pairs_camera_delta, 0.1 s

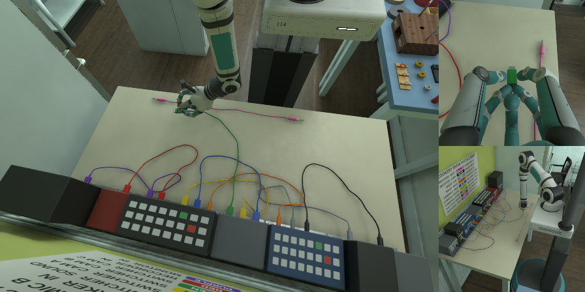R -144 -152 819, -72 28 64, 58 -28 77, 22, tips 0 -28 146, 27 -9 147, 5 7 145, 12 -17 93, -8 -2 145. Base. Camera 735, -7 -41 -91

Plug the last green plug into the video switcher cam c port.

position x=-1 y=+27 z=-21 rotation rx=-0.9 ry=-4.9 rz=-7.9 grip=-4 thumb thumb_x=+0 thumb_y=+0 thumb_z=+0 index index_x=+0 index_y=+0 index_z=-1 middle middle_x=-8 middle_y=-7 middle_z=-6 ring ring_x=+0 ring_y=+0 ring_z=+0 little little_x=+11 little_y=+6 little_z=-8
